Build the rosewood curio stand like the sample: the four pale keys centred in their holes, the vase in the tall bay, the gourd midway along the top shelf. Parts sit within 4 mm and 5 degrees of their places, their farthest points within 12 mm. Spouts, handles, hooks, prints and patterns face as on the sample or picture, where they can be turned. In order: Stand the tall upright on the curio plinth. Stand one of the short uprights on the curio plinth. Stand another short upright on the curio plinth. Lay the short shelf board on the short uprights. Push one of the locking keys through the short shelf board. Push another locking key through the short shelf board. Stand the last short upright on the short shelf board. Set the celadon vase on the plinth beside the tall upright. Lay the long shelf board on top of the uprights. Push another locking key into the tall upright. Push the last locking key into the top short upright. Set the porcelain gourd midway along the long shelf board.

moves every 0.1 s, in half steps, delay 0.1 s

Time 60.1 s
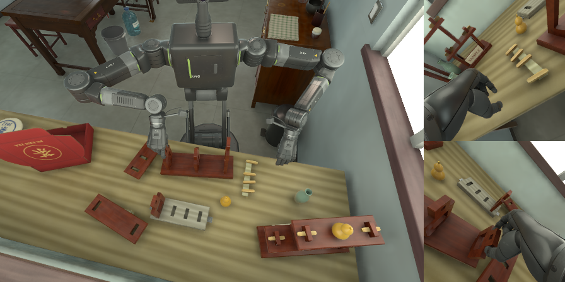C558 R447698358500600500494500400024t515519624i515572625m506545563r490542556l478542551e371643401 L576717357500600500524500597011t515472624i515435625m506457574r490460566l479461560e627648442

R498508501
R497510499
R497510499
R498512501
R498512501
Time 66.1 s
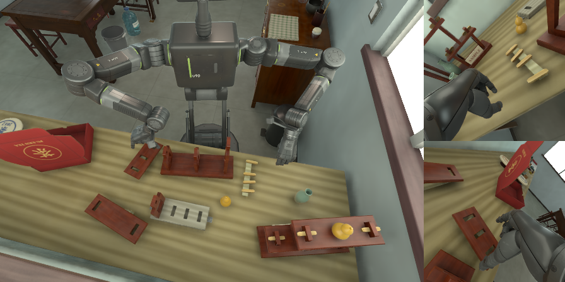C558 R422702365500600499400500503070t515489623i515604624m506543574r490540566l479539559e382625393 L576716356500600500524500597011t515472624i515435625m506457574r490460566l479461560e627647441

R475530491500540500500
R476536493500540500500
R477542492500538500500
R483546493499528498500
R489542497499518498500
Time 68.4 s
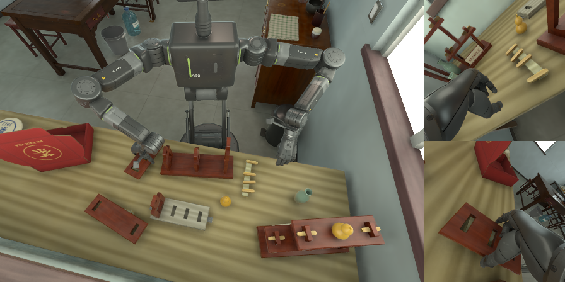C558 R415723363499600500411499545061t515496624i515600625m506543574r490540566l479539559e383638389 L576717356500600500524500597011t515472624i515435625m506457574r490460566l479461560e627647441

Rt500499500i500494500
Rt500503500i500498500
Rt500512501i500492502m500500499r500500499l500500499
Rt500522501i500485502m500500497r500500497l501500497
R498492501t501524501i501479502
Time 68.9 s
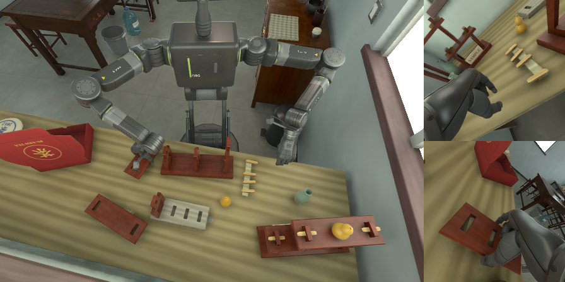C558 R415723363499600500411499545057t515498624i515597625m506543574r490540565l479539559e383638389 L576717356500600500524500597011t515472624i515435625m506457574r490460566l479461560e627647441

R498476501500498500500t501522501i501478502m500500497r500500497
R504452503499494498500t501522500i501477501m500500497r500500497l501500498
R511424508499486498500m500500497l500500498
R519404515500476500500m500500497r500500497l500500498
R527398520500468500500t501523500m500500497r500500497l500500498e496446514
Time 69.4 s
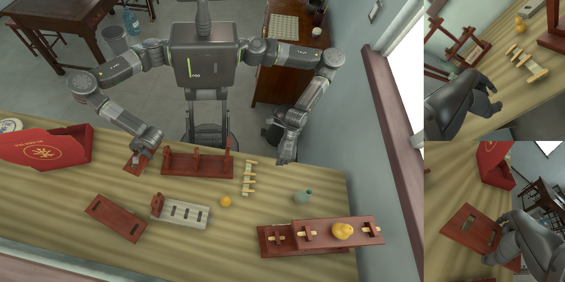C558 R416713364500600499408500539055t515499624i515596625m507543569r490540561l479539555e382634391 L576717356500600500524500597011t515472624i515435625m506457574r490460566l479461560e627647441

R534402520500462500500e510426510
R536416519500460500500m500500497r500501498l500501498e515428508
R535432515501458502500e516444505
R534444509500458500500e518452504
R534460504500458500500m500501498r499501499l500501499e524448503
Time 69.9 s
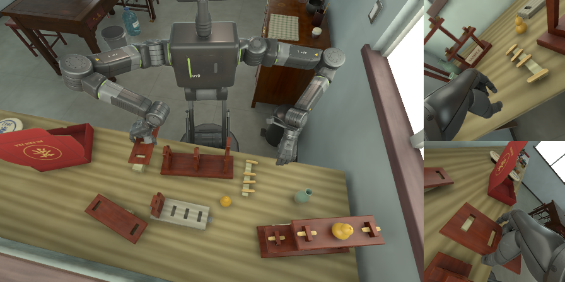C558 R425692368500600499400500507055t515499624i515596625m507543565r490540558l479540552e383619394 L577716356500600500524500597011t515472624i515435625m506457574r490460566l479461560e627647441

R534468500500460500500e523456501
R533474498500460500500e521468500
R534478495502458499500m500501499r500501499l500501499e515482499
R534482495502458499500
R533486493500460500500
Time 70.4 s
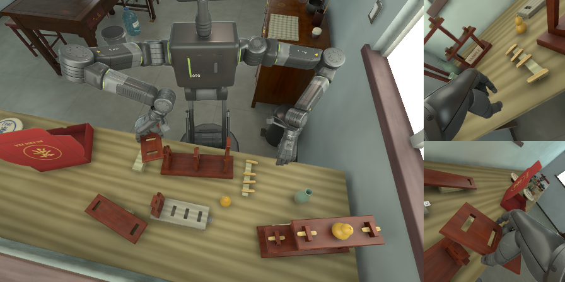C558 R433686367500600500404500472056t515499624i515596625m507545563r490542557l478541551e388610394 L577717356500600500524500597011t515472624i515435625m506457574r490460566l479461560e627647441

R535488493499460498500r500502499
R535490490499458498500
R535492490500458500500
R534494491500460500500
R534496491500460500500
